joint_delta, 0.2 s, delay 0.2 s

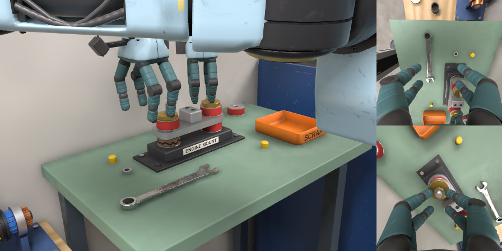R joints 107 17 -114 83 -71 74 95, 504 -47 113, 0 0 -100, -82 57 0, 22, tips 19 -19 131, 19 19 131, -19 19 131, -19 -19 131. L joints 94 47 -89 115 -86 92 68, 423 149 148, 1 0 -100, 100 1 1, 66, tips 19 41 131, 19 -41 131, -19 -41 131, -19 41 131. Torso joints 701. Base. Camera -119 495 346, 73 -59 -35, -64 -77 -4

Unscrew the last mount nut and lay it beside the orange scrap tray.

R540499441498548465970499t500500500i500500500m500500500r500500500 L501500501500501501500499t500500500i500500500m500500500r500499500 T499 B500500500
